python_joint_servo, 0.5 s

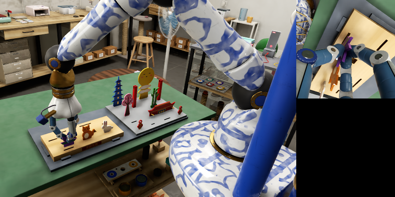R joints -46 42 1 93 -1 46 46, 407 365 855, -1 -1 -100, 100 1 -1, 0, tips 0 -10 145, 5 4 145, -5 4 144. Torso joints 525. Base. Camera -202 575 1334, 67 -57 -47, -61 -79 9
arm.servo_j([-0.804, 0.734, 0.009, 1.625, -0.010, 0.796, 0.809])
arm.gripper.move(0.000)
arm.move_thumb(0.000, -0.010, 0.145)
arm.move_index(0.005, 0.004, 0.145)
arm.move_middle(-0.005, 0.004, 0.144)
torso.move(0.525)
base.move(0.000, 0.000, 0.000)

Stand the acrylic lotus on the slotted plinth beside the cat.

arm.servo_j([-0.801, 0.744, 0.010, 1.637, -0.009, 0.761, 0.805])
arm.gripper.move(0.026)
arm.move_thumb(0.000, 0.013, 0.130)
arm.move_index(-0.023, -0.013, 0.120)
arm.move_middle(0.021, -0.012, 0.120)
